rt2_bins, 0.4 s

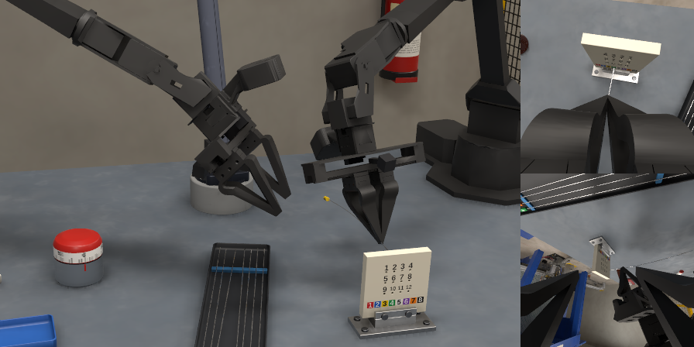R 328 -46 144, 44 58 -69, -84 54 -8, 66. L 362 73 91, 37 7 -93, -1 -100 -8, 0. Camera 1204 -433 532, -86 36 -35, 37 93 2

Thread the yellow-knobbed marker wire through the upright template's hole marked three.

0 128 128 128 128 128 128 0 133 127 124 129 130 131 255
